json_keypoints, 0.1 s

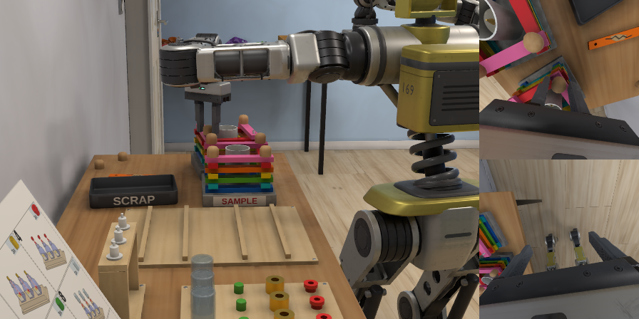R 402 -31 243, 0 0 -100, 0 -100 0, 110. L 359 407 125, 0 0 -100, 72 69 0, 36. Base. Camera -1221 733 509, 93 -24 -28, -25 -97 1
{"right": {"points": [402.2, -30.6, 362.8, 402.2, 34.4, 242.8, 402.2, -95.6, 242.8]}, "left": {"points": [358.8, 407.5, 245.2, 379.1, 426.3, 125.1, 338.6, 387.7, 125.2]}, "base": [0.0, 0.0, 0.000]}

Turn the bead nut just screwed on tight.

{"right": {"points": [402.3, -30.6, 362.8, 402.4, 34.5, 242.9, 402.3, -95.5, 242.8]}, "left": {"points": [358.8, 407.3, 244.8, 378.4, 426.7, 124.7, 339.2, 386.9, 124.9]}}
